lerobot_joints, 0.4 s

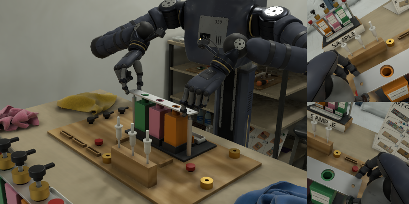R joints 61 37 -62 125 33 -88 88, 520 -65 960, 16 33 -93, 98 -17 11, 22, tips 15 21 124, 16 72 125, 6 45 63, -10 43 56, -22 41 51. L joints 65 56 -61 113 58 -65 48, 568 193 960, 7 -19 -98, -98 17 -10, 22, tips 15 -22 124, 15 -72 125, 6 -45 62, -10 -43 56, -22 -42 51. Torso joints 647. Base. Camera 1445 732 1371, -74 -57 -35, -61 79 0
{"right_j1.pos": 60.5, "right_j2.pos": 36.7, "right_j3.pos": -61.6, "right_j4.pos": 124.9, "right_j5.pos": 32.9, "right_j6.pos": -88.5, "right_j7.pos": 87.9, "right_grip.pos": 23, "right_thumb_x.pos": 15.4, "right_thumb_y.pos": 20.9, "right_thumb_z.pos": 124.3, "right_index_x.pos": 15.6, "right_index_y.pos": 71.7, "right_index_z.pos": 125.1, "right_middle_x.pos": 6.2, "right_middle_y.pos": 44.6, "right_middle_z.pos": 63.0, "right_ring_x.pos": -10.1, "right_ring_y.pos": 43.3, "right_ring_z.pos": 55.8, "right_little_x.pos": -21.8, "right_little_y.pos": 41.4, "right_little_z.pos": 51.1, "left_j1.pos": 65.4, "left_j2.pos": 56.4, "left_j3.pos": -61.1, "left_j4.pos": 113.0, "left_j5.pos": 57.7, "left_j6.pos": -64.7, "left_j7.pos": 47.8, "left_grip.pos": 23, "left_thumb_x.pos": 15.1, "left_thumb_y.pos": -21.5, "left_thumb_z.pos": 124.1, "left_index_x.pos": 15.2, "left_index_y.pos": -72.3, "left_index_z.pos": 125.1, "left_middle_x.pos": 6.0, "left_middle_y.pos": -45.3, "left_middle_z.pos": 62.3, "left_ring_x.pos": -10.1, "left_ring_y.pos": -43.1, "left_ring_z.pos": 55.8, "left_little_x.pos": -22.0, "left_little_y.pos": -41.5, "left_little_z.pos": 50.7, "t1.pos": 647.5, "forward.pos": 0.0, "left.pos": 0.0, "turn_left.pos": 0.0}

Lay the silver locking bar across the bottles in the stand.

{"right_j1.pos": 61.3, "right_j2.pos": 36.6, "right_j3.pos": -60.7, "right_j4.pos": 122.5, "right_j5.pos": 38.7, "right_j6.pos": -88.3, "right_j7.pos": 87.4, "right_grip.pos": 7, "right_thumb_x.pos": 17.2, "right_thumb_y.pos": 46.1, "right_thumb_z.pos": 117.4, "right_index_x.pos": 18.7, "right_index_y.pos": 46.2, "right_index_z.pos": 117.3, "right_middle_x.pos": 6.2, "right_middle_y.pos": 44.7, "right_middle_z.pos": 63.0, "right_ring_x.pos": -10.2, "right_ring_y.pos": 43.6, "right_ring_z.pos": 55.5, "right_little_x.pos": -21.4, "right_little_y.pos": 41.4, "right_little_z.pos": 51.1, "left_j1.pos": 67.3, "left_j2.pos": 54.3, "left_j3.pos": -61.7, "left_j4.pos": 109.7, "left_j5.pos": 62.3, "left_j6.pos": -69.2, "left_j7.pos": 45.7, "left_grip.pos": 7, "left_thumb_x.pos": 17.1, "left_thumb_y.pos": -47.4, "left_thumb_z.pos": 117.0, "left_index_x.pos": 18.3, "left_index_y.pos": -47.5, "left_index_z.pos": 118.1, "left_middle_x.pos": 6.0, "left_middle_y.pos": -45.3, "left_middle_z.pos": 62.3, "left_ring_x.pos": -10.2, "left_ring_y.pos": -43.4, "left_ring_z.pos": 55.8, "left_little_x.pos": -21.6, "left_little_y.pos": -41.5, "left_little_z.pos": 50.6, "t1.pos": 647.3, "forward.pos": 0.0, "left.pos": 0.0, "turn_left.pos": 0.0}
